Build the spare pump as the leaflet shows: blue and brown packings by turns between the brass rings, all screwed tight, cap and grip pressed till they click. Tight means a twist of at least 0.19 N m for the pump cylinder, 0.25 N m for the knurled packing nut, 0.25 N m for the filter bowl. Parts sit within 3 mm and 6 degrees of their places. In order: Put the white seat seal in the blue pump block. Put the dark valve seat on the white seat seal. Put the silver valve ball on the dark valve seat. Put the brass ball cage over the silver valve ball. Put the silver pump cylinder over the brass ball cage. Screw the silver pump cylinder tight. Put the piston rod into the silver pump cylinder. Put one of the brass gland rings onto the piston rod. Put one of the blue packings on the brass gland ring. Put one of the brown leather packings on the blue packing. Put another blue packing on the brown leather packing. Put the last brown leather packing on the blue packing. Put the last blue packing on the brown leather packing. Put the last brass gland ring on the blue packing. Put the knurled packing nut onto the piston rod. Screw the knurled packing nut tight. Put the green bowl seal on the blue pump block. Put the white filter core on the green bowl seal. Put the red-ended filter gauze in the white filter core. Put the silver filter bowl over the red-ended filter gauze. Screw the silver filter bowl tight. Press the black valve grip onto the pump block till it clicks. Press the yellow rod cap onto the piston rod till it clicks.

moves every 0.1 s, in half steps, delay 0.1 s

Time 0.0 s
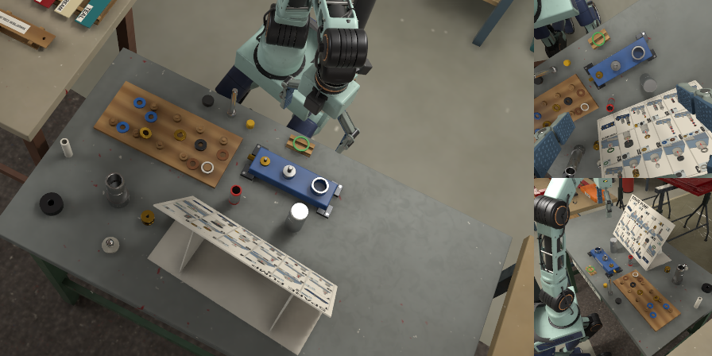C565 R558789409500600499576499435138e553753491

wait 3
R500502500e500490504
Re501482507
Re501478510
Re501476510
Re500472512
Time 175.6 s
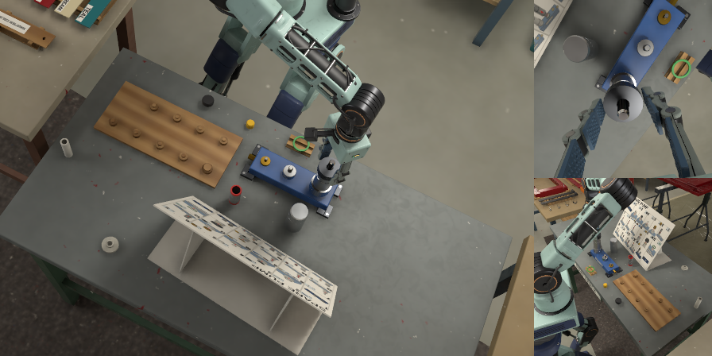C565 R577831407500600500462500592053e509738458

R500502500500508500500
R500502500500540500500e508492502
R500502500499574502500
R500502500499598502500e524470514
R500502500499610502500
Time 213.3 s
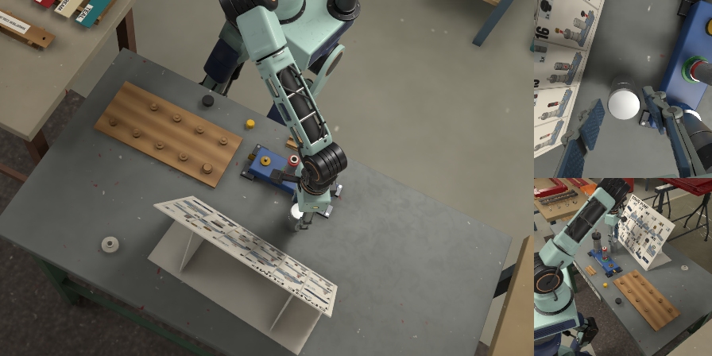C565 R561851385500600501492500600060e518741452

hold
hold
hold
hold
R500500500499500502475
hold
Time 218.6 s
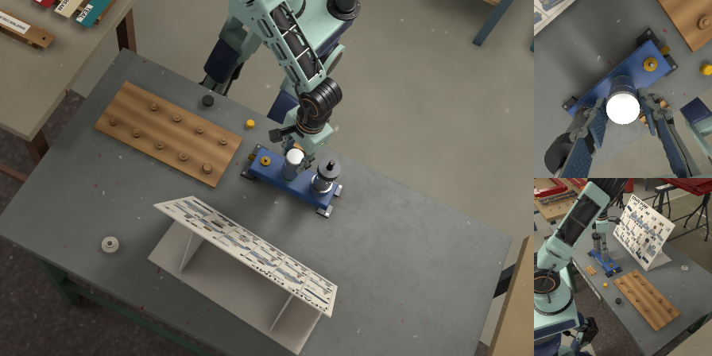C565 R558842416499600499446500584044e510724472

R503506499500616500500
R503506499499616502500
R502506501499616502500e538484505
R502506501497616501500
R502506501498614499500
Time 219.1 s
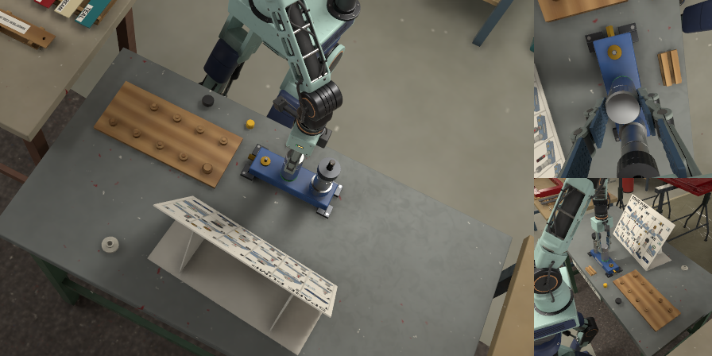C565 R558842416499600501550500587044e522718475

R502504501500616500500
R502504501499616502500
R503504502499614502500
R503504502499616502500
R503504502499616502500
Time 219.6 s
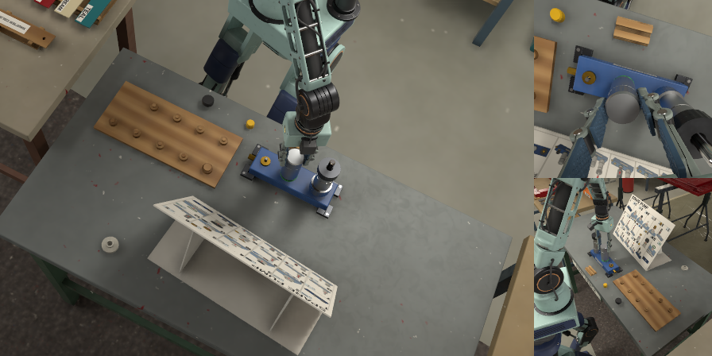C565 R557842415500600500600500498044e531714477

R503504502499616502500
R503502502502614501500
R503502502502616501500
R503502502502616501500
R503502502502616501500
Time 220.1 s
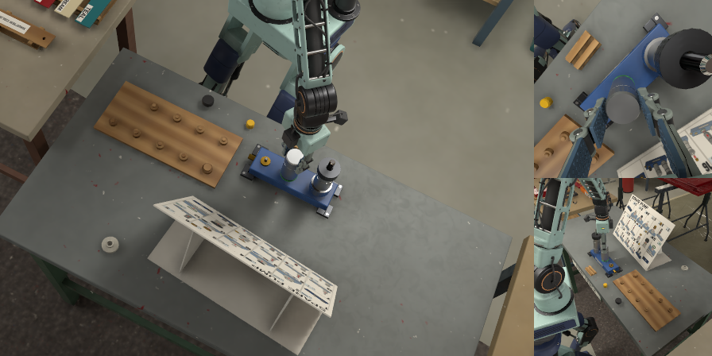C565 R557842415501600500546499411044e540712479

R503502502502616501500e522498501
R505502503502616501500
R505502503502616501500
R505502503500612500500
R505500503500594500500
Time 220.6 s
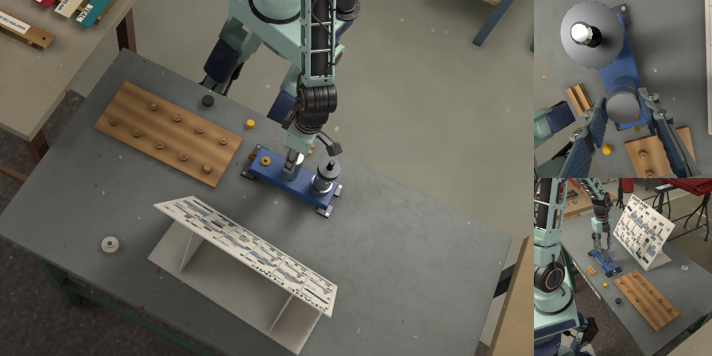C565 R557842416500600499443499418044e546711480

R506500501500572500500
R506500501500538500500
R504500500500514500500
hold
hold
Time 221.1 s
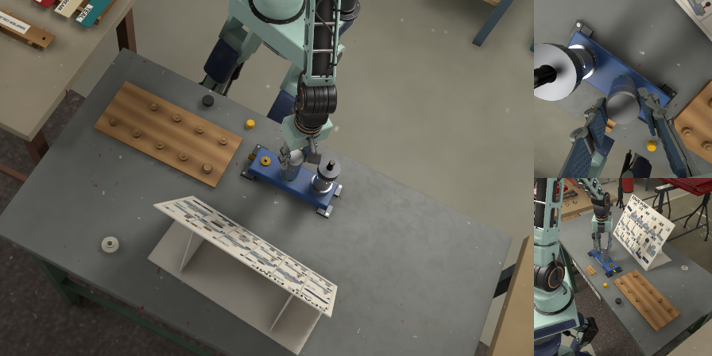C565 R557842416500600499409500458044e550711480

R502500501
R500502500500500500514
R500502500500500500509
hold
hold
R500500500500494500500
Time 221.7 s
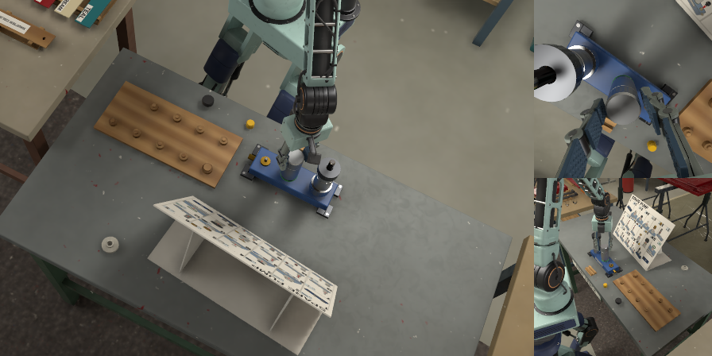C565 R557842416500600499409500459053e550711480

R500500500500460500500
R500500500500422500500
R500500500500398500500
R500500500501390498500
R500500500501384498500e466504495
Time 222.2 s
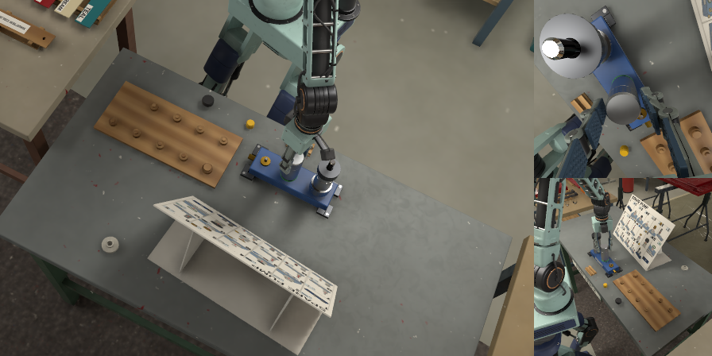C565 R557842416500600499449499414053e546711479

R500500500501382498500
R498500499500382500500
R501500498500384500500
R500500500501382498500
R500500500501382498500
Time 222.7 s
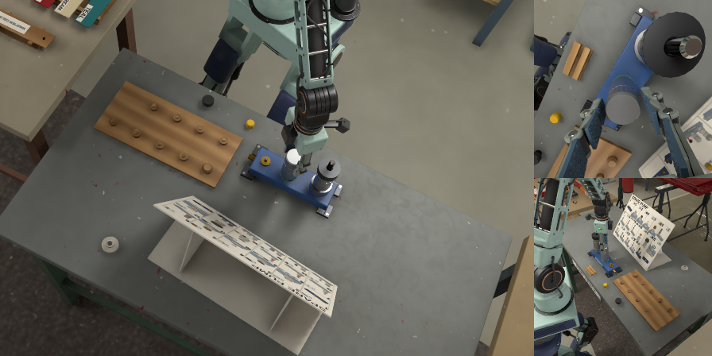C565 R557842416500600500544500410053e539712478

R500500500501384498500
R500500500500382500500e465508492
R500500500500384500500
R500500500501384498500
R501500498501384498500
